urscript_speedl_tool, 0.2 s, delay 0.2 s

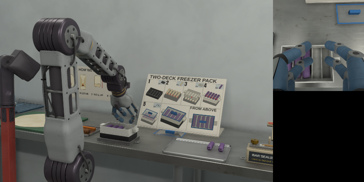R -31 327 1438, 23 81 54, 92 -1 -38, 26, tips 18 -21 147, 18 21 147, -18 21 146, -18 -20 146. Base. Camera 432, 0 14 99, 100 -3 0

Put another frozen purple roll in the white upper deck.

speedl(in_tool([0.030, 0.241, 0.025, -0.10, 0.02, 0.01]), a=5)
rq_move(203)
set_thumb([0.000, 0.000, 0.000])
set_index([0.000, 0.000, 0.000])
set_middle([0.000, 0.000, 0.000])
set_ring([0.000, 0.000, 0.000])
set_base([0.000, 0.000, 0.00])
